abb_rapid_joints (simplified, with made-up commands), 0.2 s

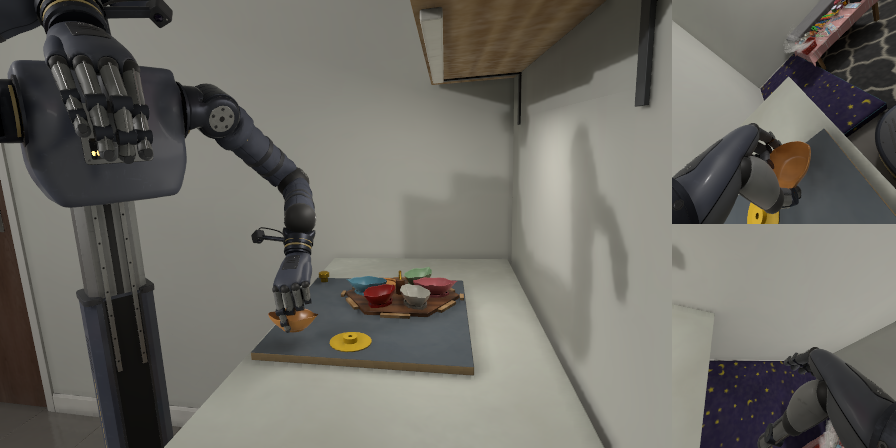R joints 86 31 -64 107 -124 101 -116, 579 -98 1257, 0 -1 -100, 100 -1 0, 96, tips 15 -12 123, 21 106 124, 4 106 125, -13 107 122, -28 104 102. L joints -23 52 -12 125 48 -46 -26, 349 237 892, 8 5 -100, -59 81 -1, 31, tips 15 -15 124, 16 -78 126, 6 -43 68, -10 -40 60, -21 -40 54. Torso joints 839. Base. Camera 1072 -217 1250, -76 62 -19, 64 77 -6
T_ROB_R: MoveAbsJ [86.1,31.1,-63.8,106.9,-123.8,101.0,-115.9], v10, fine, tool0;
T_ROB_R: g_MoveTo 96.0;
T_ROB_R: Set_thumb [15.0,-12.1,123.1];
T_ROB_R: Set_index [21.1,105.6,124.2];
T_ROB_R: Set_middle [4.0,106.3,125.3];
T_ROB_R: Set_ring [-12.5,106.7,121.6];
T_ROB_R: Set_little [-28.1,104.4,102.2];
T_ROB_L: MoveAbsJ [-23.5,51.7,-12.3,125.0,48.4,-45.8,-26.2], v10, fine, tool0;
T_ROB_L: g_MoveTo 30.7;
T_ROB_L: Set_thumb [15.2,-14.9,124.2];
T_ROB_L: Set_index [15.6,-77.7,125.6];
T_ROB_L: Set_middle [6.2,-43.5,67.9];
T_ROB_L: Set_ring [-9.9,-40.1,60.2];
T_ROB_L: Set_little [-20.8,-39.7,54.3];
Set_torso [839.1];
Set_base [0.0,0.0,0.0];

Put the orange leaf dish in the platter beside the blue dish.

T_ROB_R: MoveAbsJ [85.9,31.2,-63.9,107.1,-123.9,101.0,-115.7], v10, fine, tool0;
T_ROB_R: Set_thumb [14.9,-12.0,123.1];
T_ROB_L: MoveAbsJ [-28.6,54.0,-3.7,131.9,48.4,-49.8,-19.5], v300, fine, tool0;
T_ROB_L: g_MoveTo 16.0;
T_ROB_L: Set_thumb [16.1,-27.0,123.2];
T_ROB_L: Set_index [15.6,-65.7,123.5];
T_ROB_L: Set_middle [6.2,-43.5,65.8];
T_ROB_L: Set_ring [-9.9,-41.1,57.2];
T_ROB_L: Set_little [-20.7,-39.7,52.7];
Set_torso [840.5];
Set_base [0.1,0.0,0.0];
